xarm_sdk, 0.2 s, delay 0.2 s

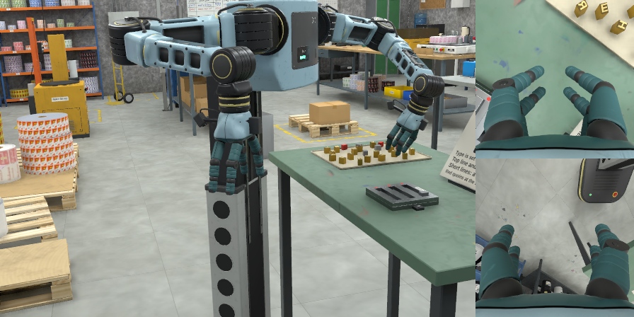R 151 -481 1071, 0 0 -100, 0 100 0, 112, tips 19 -66 131, 19 66 131, -19 66 131, -19 -66 131. L 302 318 958, -41 8 -91, 22 98 -1, 29, tips 19 23 131, 19 -23 131, -19 -22 131, -19 22 131. Base. Camera 627 -1361 1369, -46 85 -25, 88 46 -4
right.set_servo_cartesian([151.2, -481.4, 1070.5, 179.9, -0.1, 180.0])
right.set_gripper_position(850)
right.move_thumb(18.6, -65.9, 131.1)
right.move_index(18.6, 65.8, 131.2)
right.move_middle(-18.6, 65.7, 131.2)
right.move_ring(-18.6, -65.8, 131.2)
left.set_servo_cartesian([301.8, 317.9, 958.5, -179.5, -24.6, 167.0])
left.set_gripper_position(221)
left.move_thumb(18.6, 22.5, 131.0)
left.move_index(18.6, -22.7, 131.2)
left.move_middle(-18.6, -22.4, 131.0)
left.move_ring(-18.6, 22.2, 131.2)
base.move(0.0, 0.0, 0.0)

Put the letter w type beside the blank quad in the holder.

right.set_servo_cartesian([150.6, -480.8, 1071.0, 179.9, -0.1, 180.0])
right.move_thumb(18.6, -65.8, 131.2)
right.move_index(18.6, 65.7, 131.2)
right.move_ring(-18.6, -65.7, 131.2)
left.set_servo_cartesian([235.1, 444.5, 958.6, -179.7, -25.1, 187.6])
left.set_gripper_position(222)
left.move_thumb(18.6, 22.6, 131.0)
left.move_index(18.6, -22.8, 131.1)
left.move_middle(-18.6, -22.2, 131.1)
left.move_ring(-18.6, 22.5, 131.3)
base.move(-0.1, 0.0, 0.0)
